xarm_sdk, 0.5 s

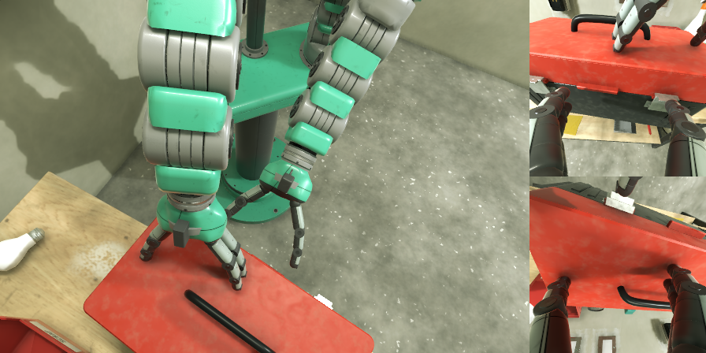R 562 -368 195, 36 -23 -90, 59 81 3, 126, tips 0 -76 145, 12 75 146, -12 74 147. L 552 -249 140, 56 -68 -47, -77 -64 1, 126, tips 0 76 145, 12 -74 147, -12 -74 147. Camera 672 -333 713, -36 23 -90, 40 92 7
right.set_servo_cartesian([561.9, -368.4, 195.4, 178.1, 25.3, 142.9])
right.set_gripper_position(850)
right.move_thumb(0.0, -76.2, 145.4)
right.move_index(11.5, 75.4, 146.1)
right.move_middle(-11.5, 73.6, 146.7)
left.set_servo_cartesian([552.0, -249.3, 140.4, 178.8, -61.9, -49.0])
left.set_gripper_position(850)
left.move_thumb(0.0, 76.1, 144.8)
left.move_index(11.5, -74.1, 146.5)
left.move_middle(-11.5, -74.1, 146.5)

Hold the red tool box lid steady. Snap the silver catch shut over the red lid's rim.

right.set_servo_cartesian([555.9, -359.5, 256.3, 177.6, 24.9, 142.5])
right.move_thumb(0.0, -75.0, 145.2)
right.move_index(11.5, 73.6, 146.6)
left.set_servo_cartesian([524.0, -204.7, 157.9, 180.1, -55.8, -48.8])
left.move_thumb(0.0, 74.2, 145.3)
